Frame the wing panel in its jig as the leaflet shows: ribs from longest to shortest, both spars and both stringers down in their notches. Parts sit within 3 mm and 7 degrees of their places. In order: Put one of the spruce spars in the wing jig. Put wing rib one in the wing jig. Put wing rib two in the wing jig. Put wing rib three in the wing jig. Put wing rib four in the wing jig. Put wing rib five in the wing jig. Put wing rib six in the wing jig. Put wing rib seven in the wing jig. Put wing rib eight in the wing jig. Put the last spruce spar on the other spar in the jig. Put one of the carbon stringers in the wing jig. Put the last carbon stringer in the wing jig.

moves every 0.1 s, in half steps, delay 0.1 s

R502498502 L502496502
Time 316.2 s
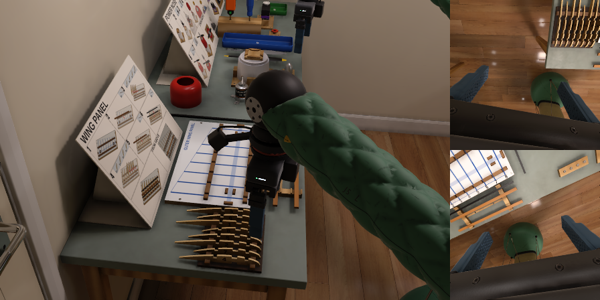C538 R558648562500600500531500595110e657609639 L520645392500600500532500595110e605615301

R501508494500510500500
R496522480500524500500
R492532469500534500500
R492536465500538500500
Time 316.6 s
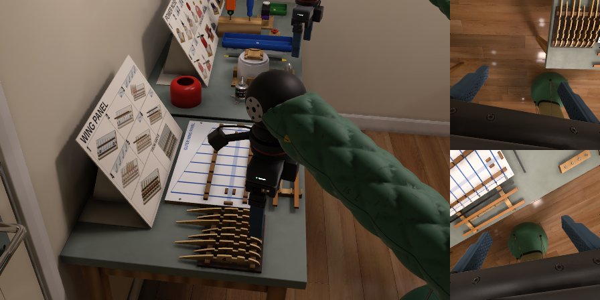C538 R557651560500600500542500591110e656609639 L520645392500600500532500595110e604615301

R492538465500538500500
R492538465498540502500e466500480 L504496501
R492536467498540502500
R492538465500540502500
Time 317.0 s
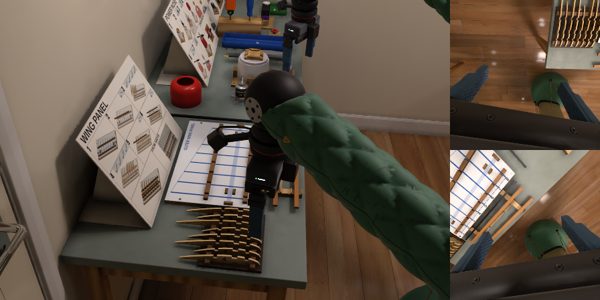C538 R555659552500600500566500575110e651610636 L520645392500600500532500595110e604615301

R490538465500538500500
R489538463500538500500
R492538465498540500500
R492538465498540500500e464506478
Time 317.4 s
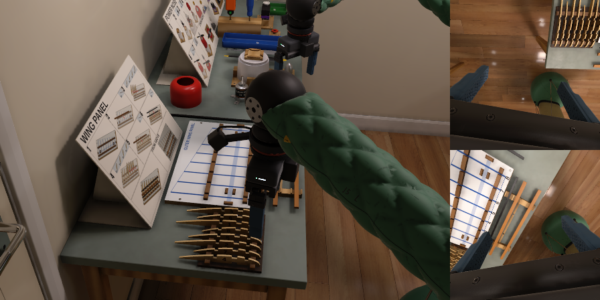C538 R552668544500600500584499554110e644610632 L520645392500600500532500595110e604615301

R492538465500540500500e463502476
R492536465500538502500e461502473
R492538465500538502500e461510475
R490536465500540500500e461510475
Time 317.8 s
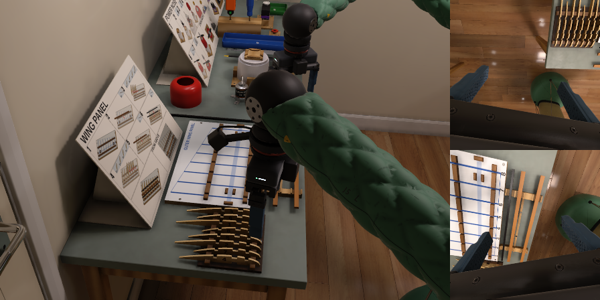C538 R550676537500600500596500528110e638610628 L520645392500600500532500595110e604615301

R490538465498540500500e461510473
R492536465498538500500
R494534469500534500500
R495528472500526502500
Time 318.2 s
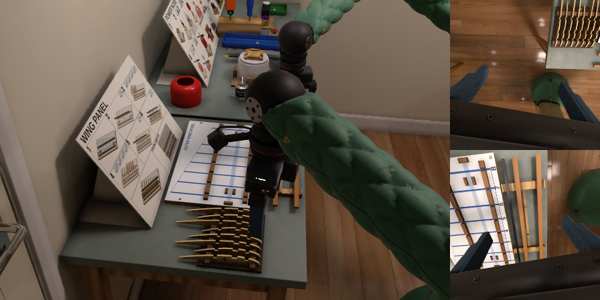C538 R547685529500600500600500499110e632611623 L520645392500600500532500595110e604615301

R497518482500516502500
hold
hold
hold
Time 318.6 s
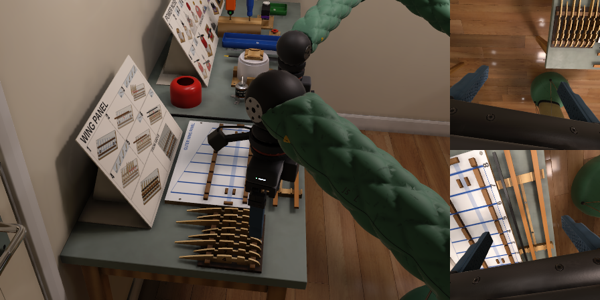C538 R546688526500600500599500489110e628611620 L520645392500600500532500595110e604615301

R502498502
R502498502
R502496502
hold
R504496501
hold
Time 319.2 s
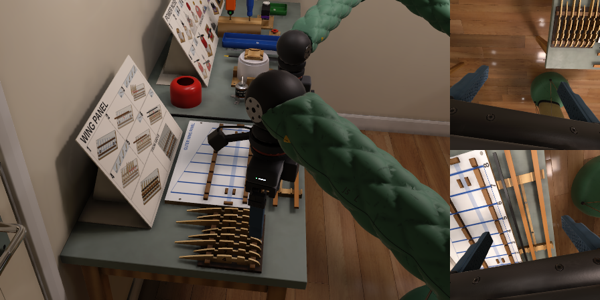C538 R546688526500600500599500489110e628611620 L520645392500600500532500595110e604615301

hold
R498518490500500500460
R492542477500500500460
R487566462500500500460e451534466
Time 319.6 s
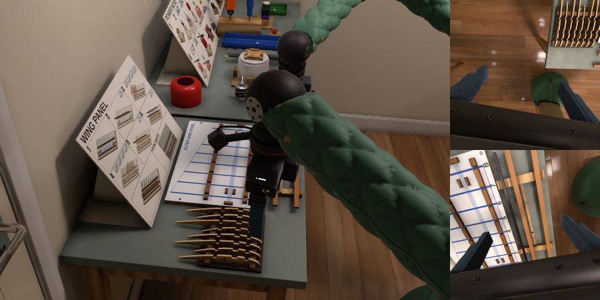C538 R546689525500600500599500489102e628612620 L520645392500600500532500595110e604615301

R484580456498500500460e446540461
R487582462498500500460
R494576477500502500479
R498558490
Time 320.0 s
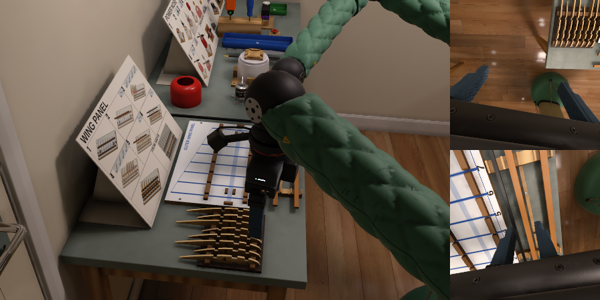C538 R543706517501600500599499489022e619619614 L520646392500600500532500595110e604615301

R502540498
R502518502
hold
R502498500
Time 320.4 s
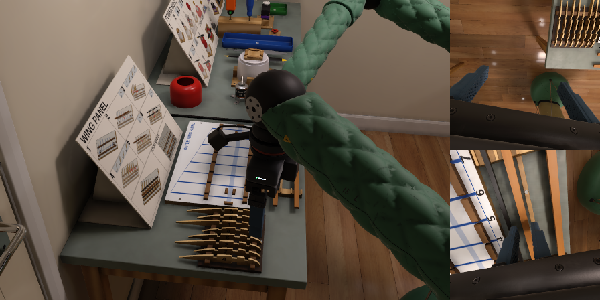C538 R542715516500600500599500488020e616624613 L520645392500600500532500595110e604615301

hold
R502500502
R502510502
R502518500
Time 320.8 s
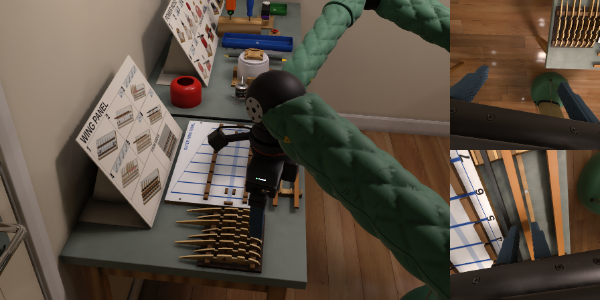C538 R542715515500600500599500488020e616624612 L520645392500600500532500595110e604615301

R502520500
R502516500
R502510502
R502506502
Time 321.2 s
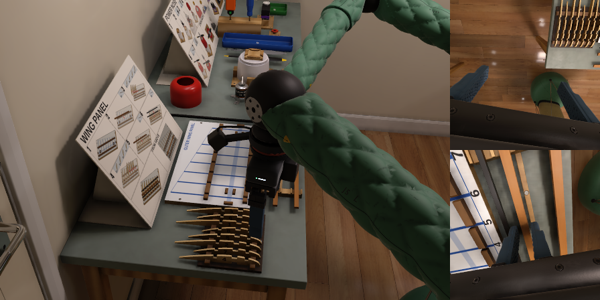C538 R542720515500600500599500488020e615626612 L520645392500600500532500595110e604615301

hold
hold
R502496500498498500480
hold
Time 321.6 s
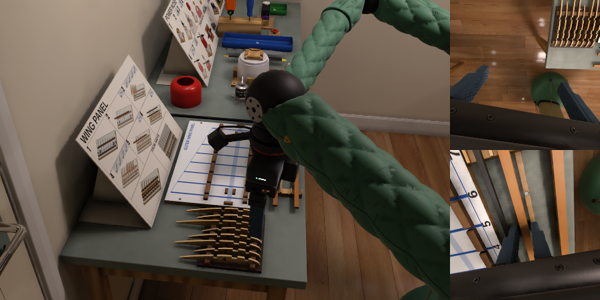C538 R542721515500600500599500488020e615627612 L520645392500600500532500595110e604615301

R502498502500500500500
hold
hold
hold
R502472502e497490494
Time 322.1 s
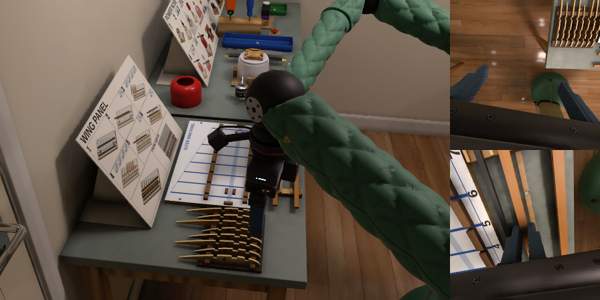C538 R542721515500600499599500489011e615627612 L520645392500600500532500595110e604615301

R498448502e498472490
R476428504e496472487
R450432507e486484478
R419454511e469502465
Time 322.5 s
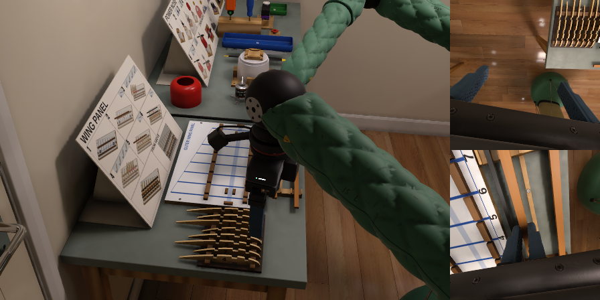C538 R540712516500600500599500489011e616622612 L520645392500600500532500595110e605615301

R399480512e457518455
R397504512e452528450
R405516513
R439532509
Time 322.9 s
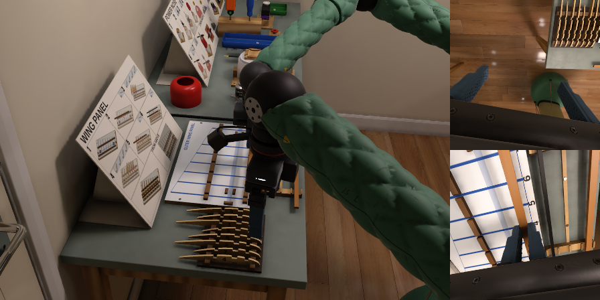C538 R521707518501600499599499489011e610623604 L520646392500600500532500595110e604615301

R472542505
R492542503
R498528500
R502514500
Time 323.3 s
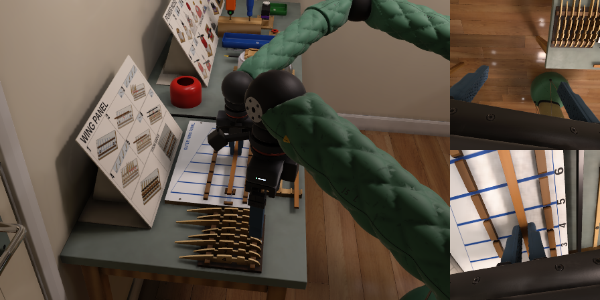C538 R512715519501600500599499489011e605629600 L520645392500600500532500595110e605615301

hold
hold
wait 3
R502496502
hold
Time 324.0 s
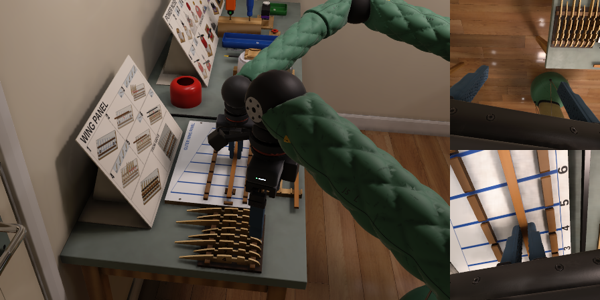C538 R512717519500600500599500489011e605630600 L520645392500600500532500595110e605615301

hold
R504500501
R504506501
R502510500
R502510500
R502508500500500502500
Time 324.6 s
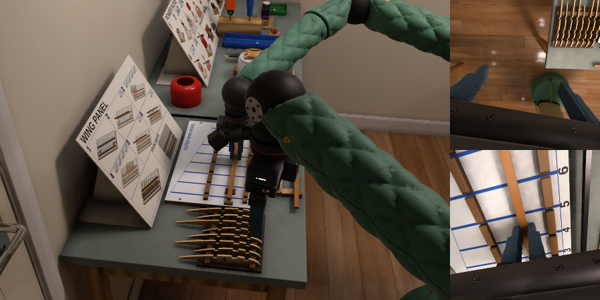C538 R512719519500600500599500489011e605631600 L520645392500600500532500595110e605615301

R502506502
R502506502
hold
hold
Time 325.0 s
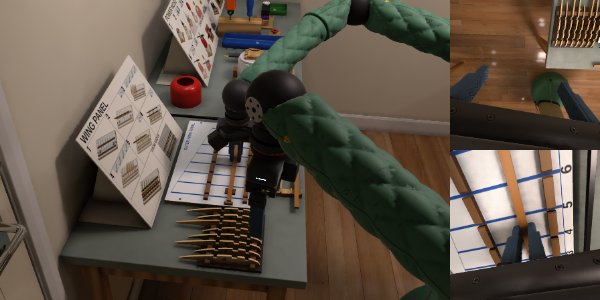C538 R512721519500600500599500489011e605632600 L520645392500600500532500595110e605615301

hold
R504498501500500500510
hold
hold
hold
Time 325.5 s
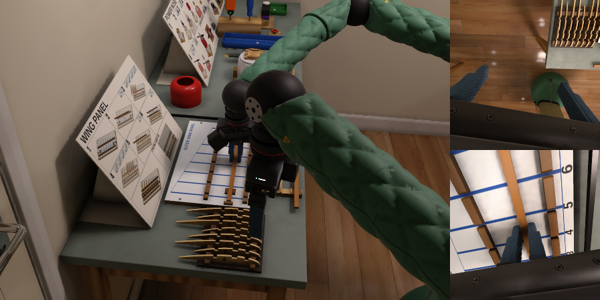C538 R512721519500600499599500489021e605632600 L520645392500600500532500595110e605615301

hold
hold
R500472502 L501512516500498500460
R503446504 L498530533500496500460
R515422514e511462504 L493548554500496500460
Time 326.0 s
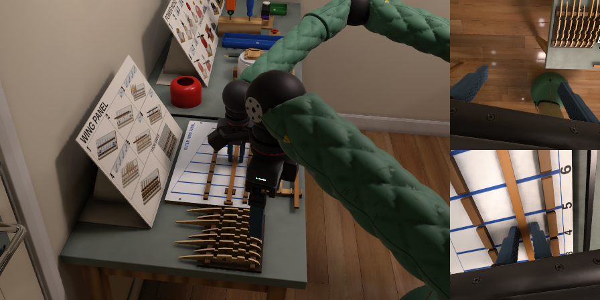C538 R512720519500600500599500489021e605631600 L520646393500600500531500595110e604614301

R533418525e524460520 L490558567500494502460
R555432547e540468542 L491564573500494502460
R574454564 L491568575500494500465
R584466572 L489570577500494500500e445482555
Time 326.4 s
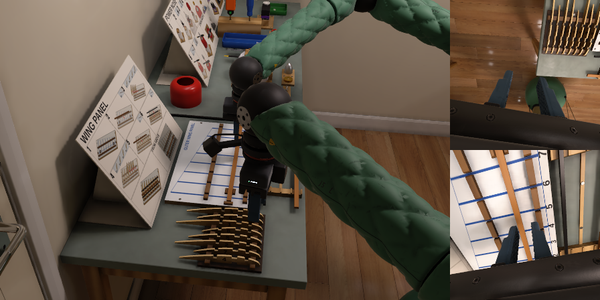C538 R518704524499600500599501489021e612622607 L518659406500600500527500596029e597612307

R586466572 L489570577500494500500e444482559
R586466572 L489570575500494502500e442488561
R586466572 L489570573502492502500e440494564
R586468570 L489568573502492502500
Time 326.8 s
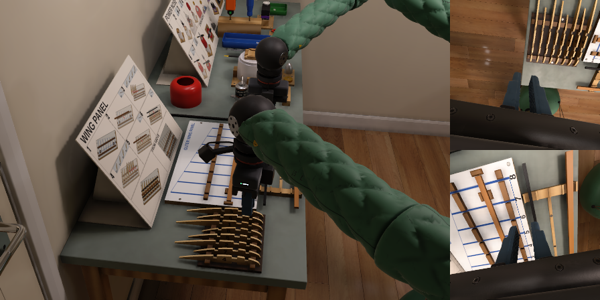C538 R535697539499600499599501489021e629618623 L515675422500600499523501597014e587608318

R586468570 L489568573500494500500
R586466572 L487570577500494500500
R586466572e586498550 L487570577500494502500
R586466572e590498547 L489570575502492502500e437536570
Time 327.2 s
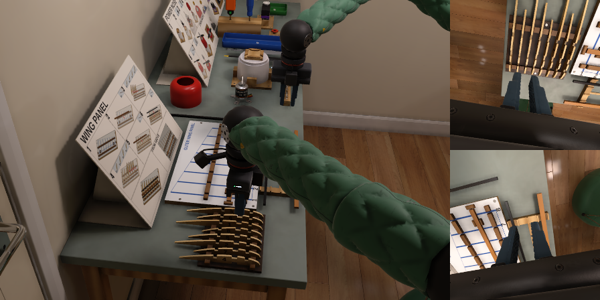C538 R553691554499600499599501489021e648617636 L512690437501600499518500598014e575608331

R586468570e589506543 L490568569502494502500e441544566
R578470563e582512538 L491568554500494500500
R565474555e568512528 L495560538500496502500
R548480540 L499546518
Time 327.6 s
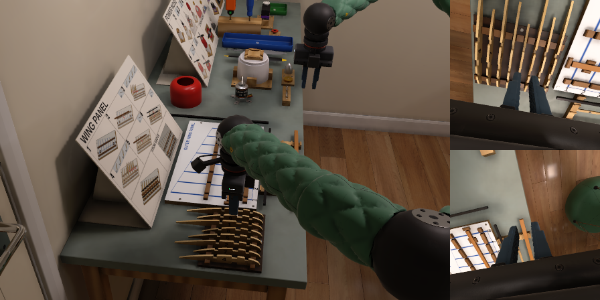C538 R570685568499600499599501489021e669617647 L509705452500600500513500599014e565614343

R533486527 L501534504
R518490511 L500516498
L500504498
hold
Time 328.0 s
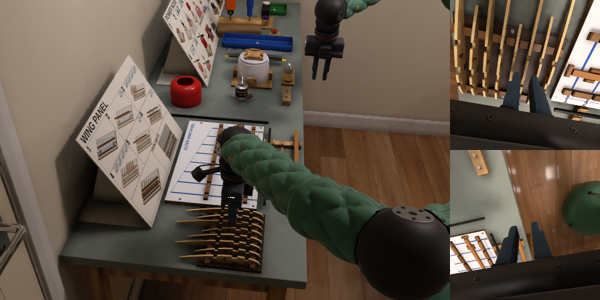C538 R577682575499600499599500489021e679618650 L509713454500600500512500599014e562617346

hold
R502498500 L502496500500498500500
hold
R502498498
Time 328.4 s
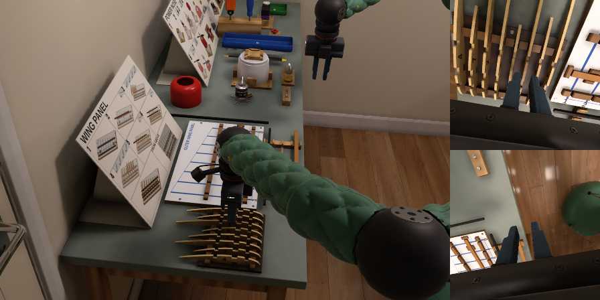C538 R577682575500600499599500489021e679618650 L509713454500600500512500599014e562617346

hold
hold
hold
L502510498
L500522498500502500500
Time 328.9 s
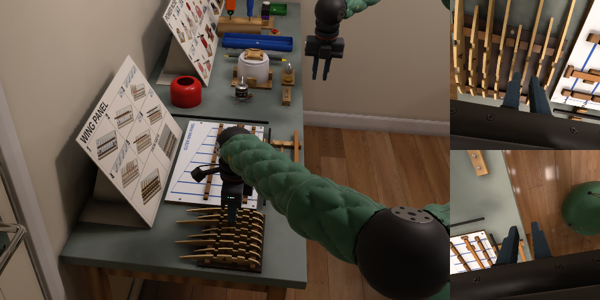C538 R577682574500600499599500489021e678618650 L509713454500600500512500599014e562617346

L500528498
L500526498
L502518498
L502510500
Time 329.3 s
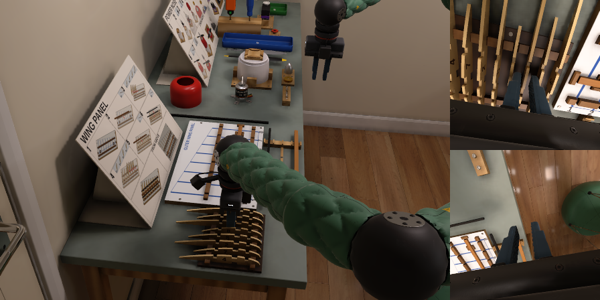C538 R577682574500600499599500489021e678618650 L508719454500600500512500599014e561620347

hold
hold
L502498500500500500486
hold
hold
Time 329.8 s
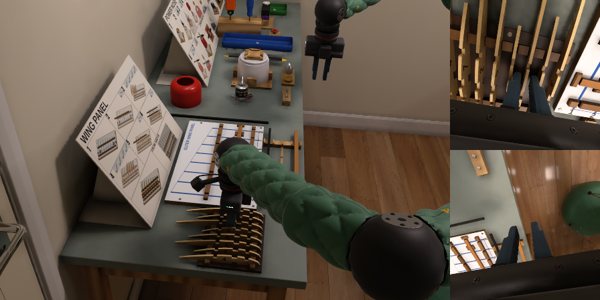C538 R577682574500600499599500489021e678618650 L508720454500600500512500599014e561621347

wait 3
L502496500
hold
L502494500
L504492499
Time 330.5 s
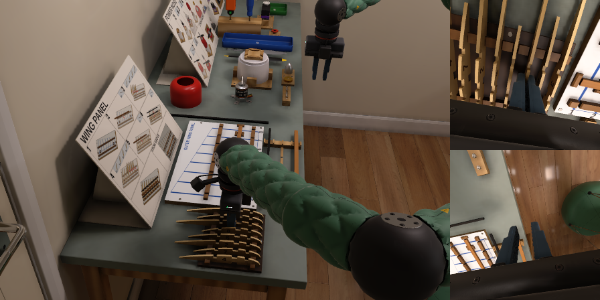C538 R577682574500600499599500489021e678618650 L508720454500600500512500599003e561621347

Le494500511
L502496500
hold
L500496500
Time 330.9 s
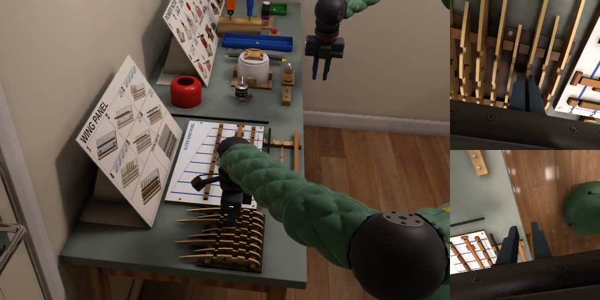C538 R577682574500600499599500489021e678618650 L509720454500600500512500599003e561620347

L502478500
L502456502
L499436516502500500500e497478519
L494430536
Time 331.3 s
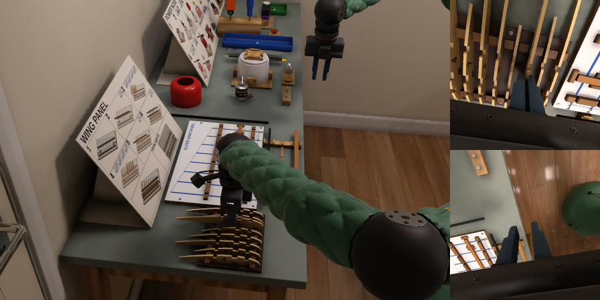C538 R577682574500600499599500489021e678618650 L509716454500600500512500599003e561619346

L489448565
L485476588e461490590
L484498592e457498601
L485508584e462506594
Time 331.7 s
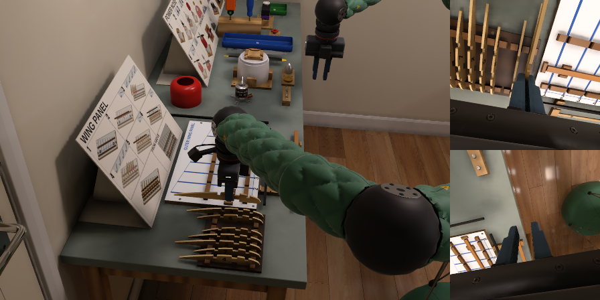C538 R577682574500600499599500489021e678618650 L506706466501600500512500599003e558614356

L492522556
L495532531
L498530513
R501496496 L501524504
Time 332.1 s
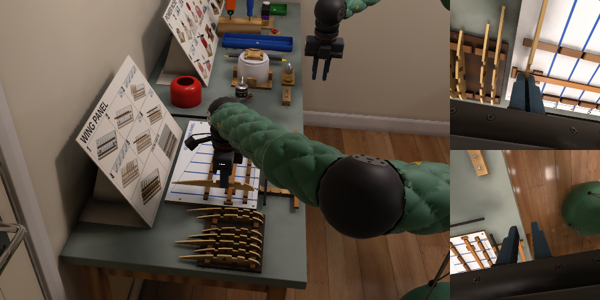C538 R577682575500600499599500489021e678618650 L504711480500600500512500599003e553615369

L502512500
L502504498
hold
hold
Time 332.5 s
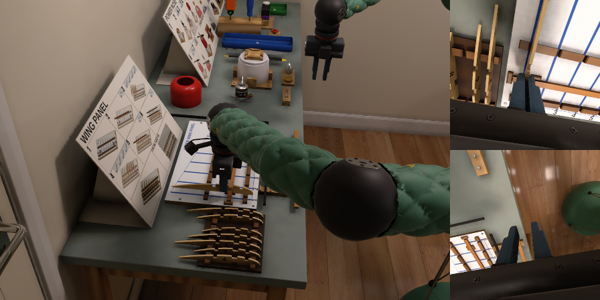C538 R577682575500600499599500489021e678618650 L503714481500600501512499599003e552617370

hold
hold
hold
L501498496
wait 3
L498502500500498500500
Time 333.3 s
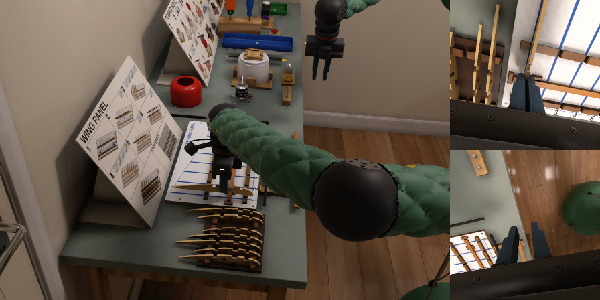C538 R577682574500600499599500489021e678618650 L503715480500600500512499599003e552617370

L496508501
L498512500
L500514498
L502512498
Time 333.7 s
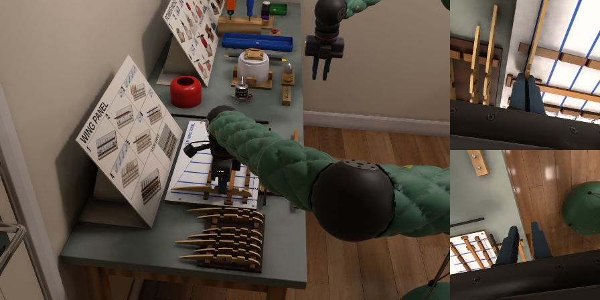C538 R577682575500600499599500489021e678618650 L503717481500600500511500599003e551618371

L502510498
hold
hold
L502496498
